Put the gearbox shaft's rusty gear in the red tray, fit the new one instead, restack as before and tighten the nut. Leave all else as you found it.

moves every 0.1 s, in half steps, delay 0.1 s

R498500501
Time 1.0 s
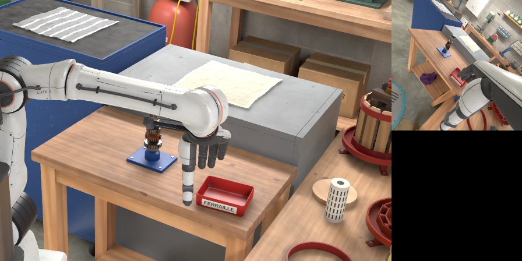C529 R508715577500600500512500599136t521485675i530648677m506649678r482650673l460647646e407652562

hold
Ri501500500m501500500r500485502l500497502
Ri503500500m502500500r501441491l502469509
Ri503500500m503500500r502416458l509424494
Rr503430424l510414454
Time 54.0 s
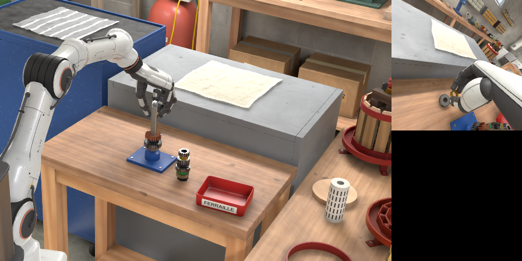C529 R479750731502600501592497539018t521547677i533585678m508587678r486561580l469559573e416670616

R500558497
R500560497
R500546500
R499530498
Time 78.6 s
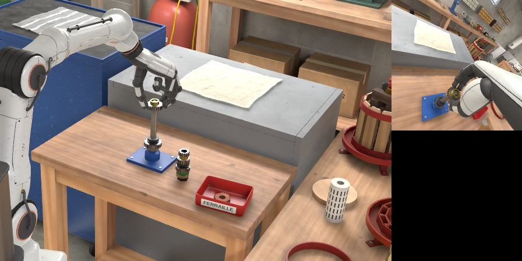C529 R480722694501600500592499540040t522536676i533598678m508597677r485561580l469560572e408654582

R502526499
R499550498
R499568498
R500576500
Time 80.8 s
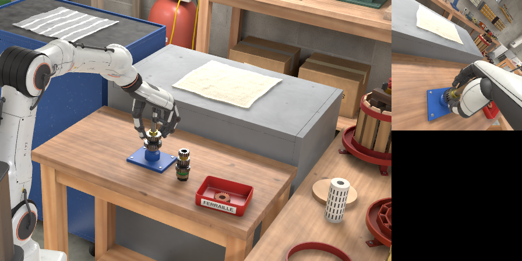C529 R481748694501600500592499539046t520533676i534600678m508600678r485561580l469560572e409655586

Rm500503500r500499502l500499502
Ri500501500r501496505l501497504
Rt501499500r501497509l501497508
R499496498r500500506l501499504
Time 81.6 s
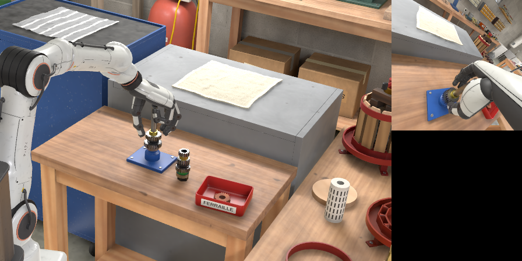C529 R480746694501600500592499540054t521529676i534604678m509604678r486558589l469557579e409655585

R500414497r500500503l501500502
R499410498l501500502
R499408498r500499502l500500502
R500410497l500499502
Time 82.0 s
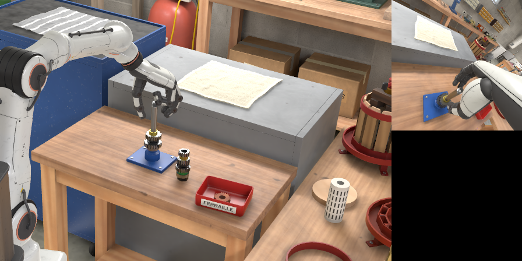C529 R481728694501600501592499539054t521529676i534604678m509604678r486558593l470556582e408654582

R505424494
R510440487t500502500i500498500m500498500
R519464479500502500500t500503500i500499500r500500499
R530480470500504500500t501508499i499497500m500496499r500501497l501500498
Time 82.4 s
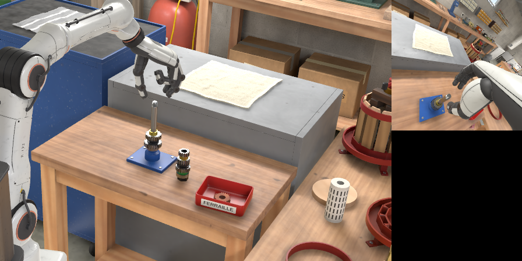C529 R482712693501600501592499539053t521529676i534603678m509604678r486557594l469556584e408654581

R532508466t500501500i499500500m500499500r499500500l501500500
R534532465498504501500t500506499i500497500m500496499r500500499l501500499
R540556460t499497500i501500500m500501500r500500502l500500501
R542568456500504500500r500500501l500500501
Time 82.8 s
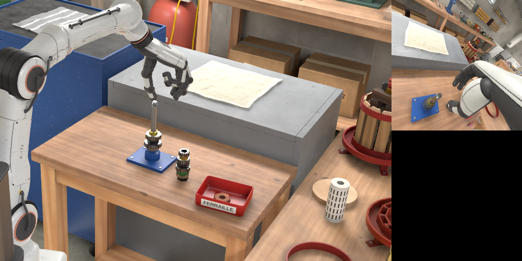C529 R488713686500600500593500537046t522534676i533601678m508601678r486557593l470555584e408653579

R546576451500506500500t500496501
R547576453500506500500
R542568456502506499500
R537560460
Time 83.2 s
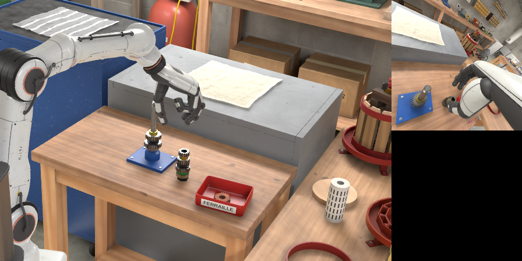C529 R498729676499600500594501534049t521531676i534601678m509602678r486557594l470555585e409653577

R526542471499504498500
R515526484
R507510492
hold
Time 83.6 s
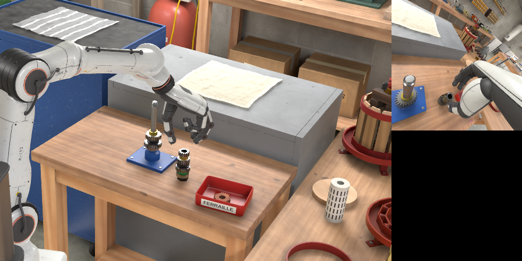C529 R504739670499600500595501531049t521531677i534601678m509602678r486557594l470555585e410653577

R499498498
hold
hold
hold
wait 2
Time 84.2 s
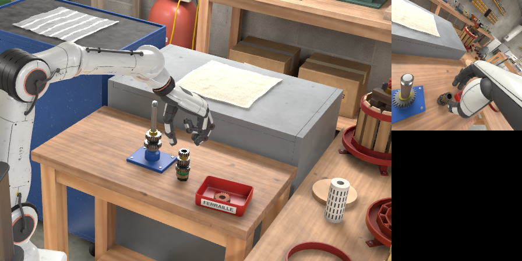C529 R505739670500600500595500531049t521531677i534601678m509602678r486557594l470555585e410653577

R497512500
R496528498
R496552498
R497568500
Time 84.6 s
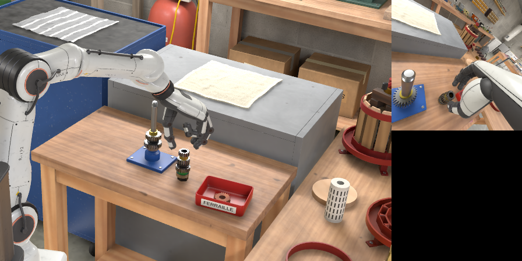C529 R504744670500600500595500531049t521531677i534601678m509602678r486557594l470555585e410653577

R497578500
R499578498
R499558498
R499532498t500503500i500498500m500498500
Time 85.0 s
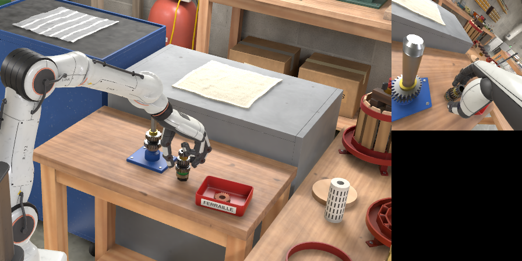C529 R504761670500600499595501532049t521531677i534601678m509602678r486557594l470555585e413654581

R499514498t500509500i500492500m500492500
Rt500511500i500489500m500489500
Rt500509498i499497499m500497499r500500499l500500499
Rt502521494i498493498m500493497r500500496l501500497
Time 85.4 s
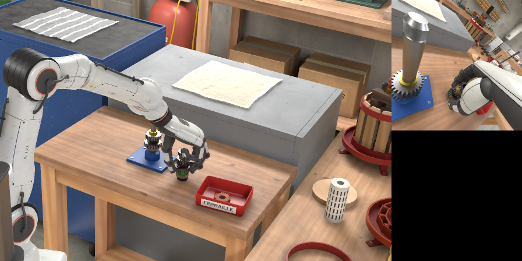C529 R504764670500600500595500531036t521537677i534595678m509595678r486557594l470555585e415655583

R499500498t504536487i497486495m500487493l501501496
Rt504537486i498482495m500483493r500500496l501501496
Rt504537486i497479494m499480493r500500496l501501496
Ri497479494r500500496
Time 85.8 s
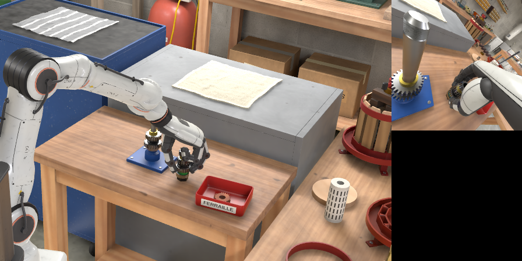C529 R504764670500600500595500531033t522542675i534596678m509596677r486557589l470556580e415655583

Rr500501496l500501497
Rm500481493r500501496l500501497
hold
Rt503537486r500501496l500501497
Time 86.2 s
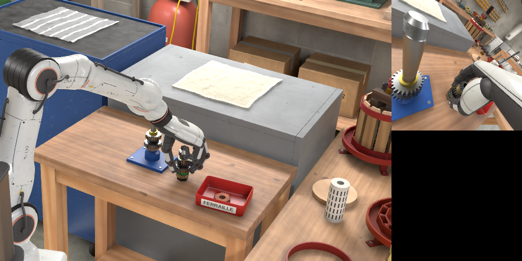C529 R504764670500600500595500531033t522541676i534596677m508595677r486558584l470558576e415655582

R500496500
R500484500
R499470498r499502498l500501498
R496454501
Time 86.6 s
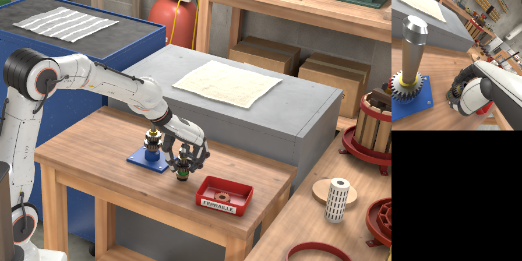C529 R504762670500600500595500531033t521541676i534595678m508596677r486558581l469559573e414655582

R494442505
R489438508500498500500
R486440511
R482436516500498500500
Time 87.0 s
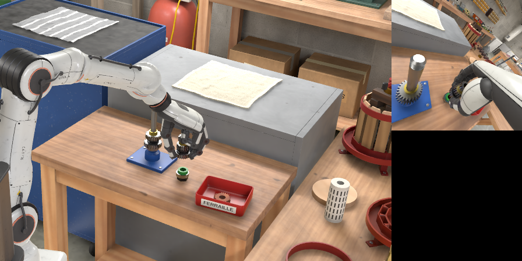C529 R502751671500600500595500532033t521541676i534595678m508596677r486560580l469559572e412654579

R478430521
R472420526500496500500
R470414527
R469408528501496502500
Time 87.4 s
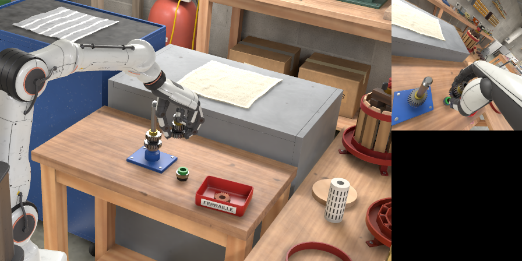C529 R498735676501600500594499534033t521541676i534595678m508596677r486560580l469559572e409653577

R470408527501496502500
R472420526498496501500
R472432526498496501500
R470450527500496500500
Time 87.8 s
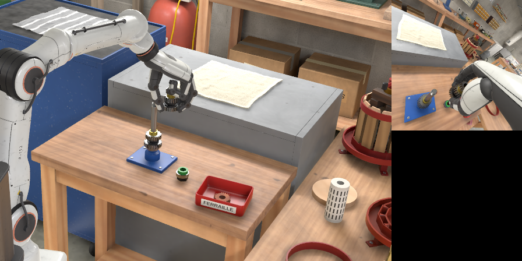C529 R491717683500600500593500536033t521541676i534595678m508596677r486560580l469559572e407653577

R470466527500496500500
R470484527
R473496525501498502500
R477502522
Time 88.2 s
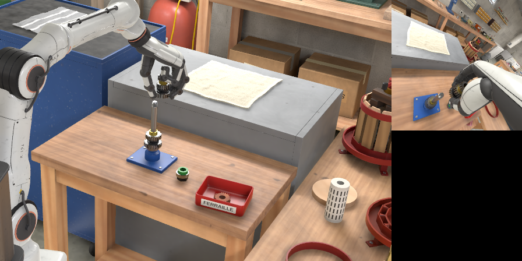C529 R485711689500600499592500538033t521541676i534595678m508596677r486560580l469559572e408653580

R480502517
R484504515
R487504510500498500500
R492502506
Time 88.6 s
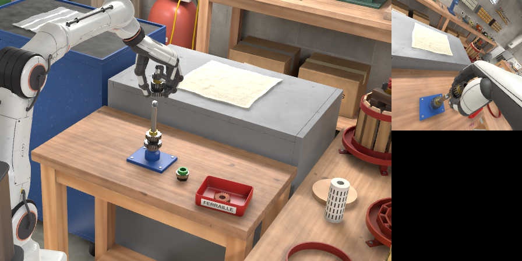C529 R481713693500600500592500539033t521541676i534595678m508596677r486560580l469559572e408654582

R494500502
R497498500
hold
hold
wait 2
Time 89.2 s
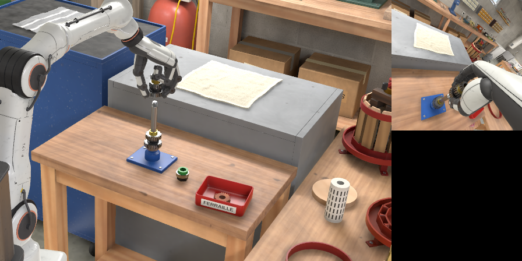C529 R480714694500600500592500539033t521541676i534595678m508596677r486560580l469559572e408654582

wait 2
R499506498
R499518498
R499524498
R499522498
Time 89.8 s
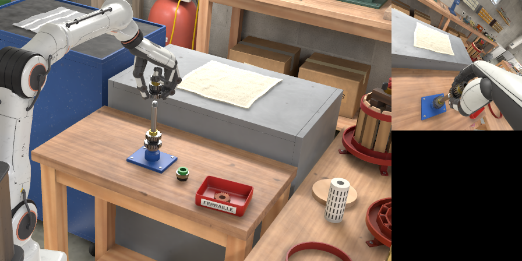C529 R480716694500600500592500539033t521541676i534595678m508596677r486560580l469559572e408654582

R499516498
R499512498
R500504497
hold
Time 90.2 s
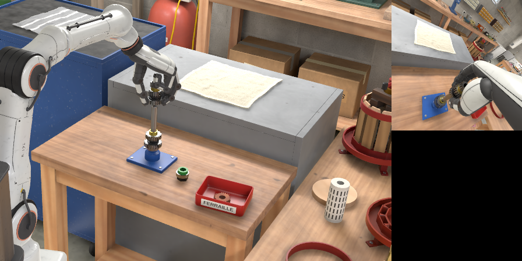C529 R480720694500600500592500539033t521541676i534595678m508596677r486560580l469559572e408654582

hold
R499496498
R499498498
R499504498
R499514498
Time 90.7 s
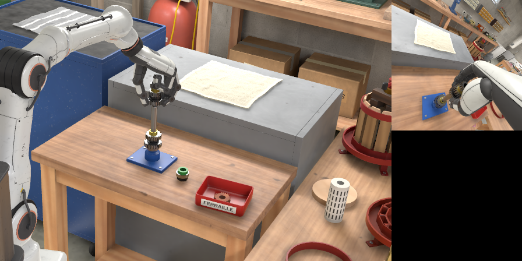C529 R480721694500600500592500539033t521541676i534595678m508596677r486560580l469559572e408654582

R499520498
R499522498
R499520498
R500522497
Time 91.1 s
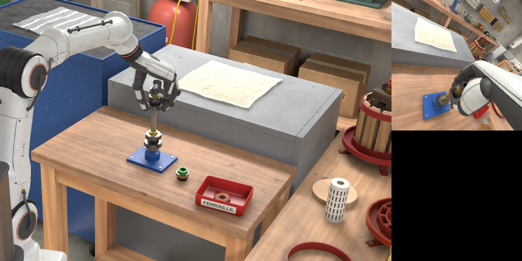C529 R480726694500600500592500539033t521541676i534595678m508596677r486560580l469559572e408654582

R500524497
R499522498
R499522498
R499522498
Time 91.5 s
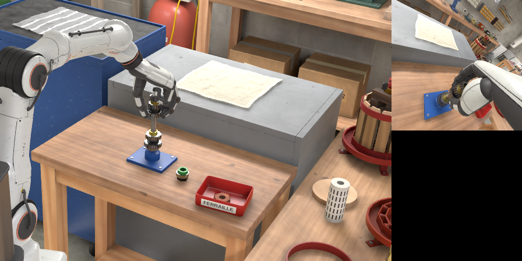C529 R480732694500600500592500539033t521541676i534595678m508596677r486560580l469559572e408654583

R499534498
R499542498
R500540497
R500534497
